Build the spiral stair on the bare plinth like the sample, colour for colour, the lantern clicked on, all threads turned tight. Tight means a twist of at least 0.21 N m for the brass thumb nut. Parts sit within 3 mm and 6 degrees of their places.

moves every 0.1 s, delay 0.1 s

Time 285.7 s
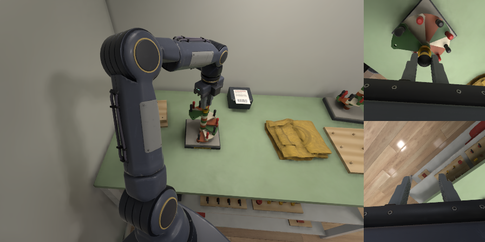C549 R633628253500600500425500566050e578538206 L525633386500600500578500563023e475548331 E545549

hold
L499499499
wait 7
L499499499500500500527
hold
hold
hold
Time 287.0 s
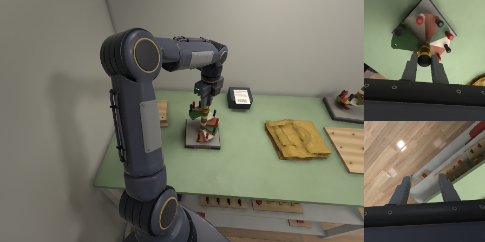C549 R633628253500600500425500566050e578538206 L525633386500600500578500563030e475548331 E545549

hold
hold
L500498499
L499493499
L499485499
L498475498500499500500
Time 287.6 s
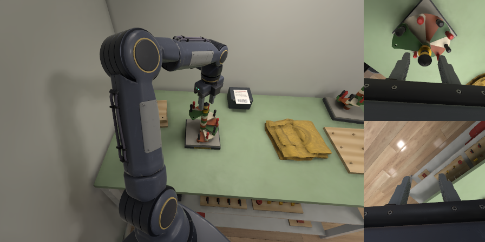C549 R633628253500600500425500566050e578538206 L525632386500600500578500563050e475547331 E545549

L496469493500495500500
L490474478500484500500
L483483463500474500500
L479490454500468500500
L479492454500467500500
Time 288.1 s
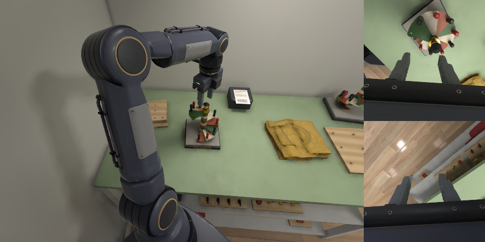C549 R633628253500600500425500566050e578538206 L521621378500600500563500577050e470543322 E545549

L482495461500471500500
L486496469500477500500
L491497478500485500500
L494498486499491500500
L497499494499496500500
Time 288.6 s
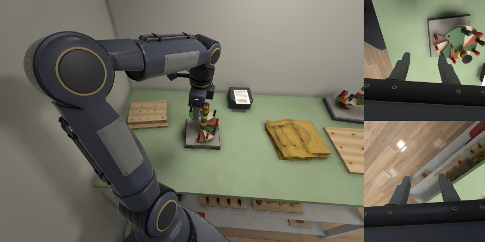C549 R633628254500600500425500566050e579538206 L513618360500600501523499597050e460538306 E545549

hold
hold
L499499499500500500500
hold
hold
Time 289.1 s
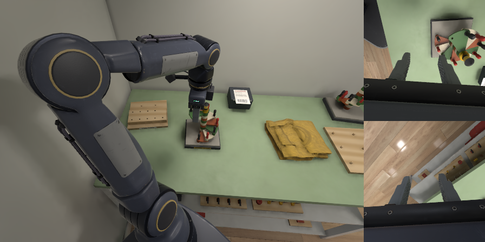C549 R633628253500600500425500566050e579538206 L513618359500600500519500598050e459538305 E545549

hold
hold
hold
hold
hold
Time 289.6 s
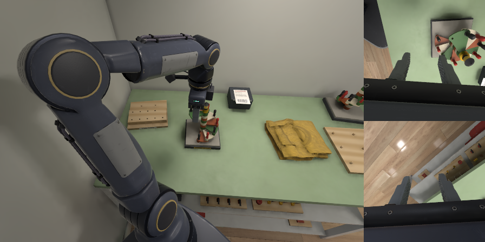C549 R633628253500600500425500566050e579538206 L513618359500600500519500598050e459538305 E545549

done
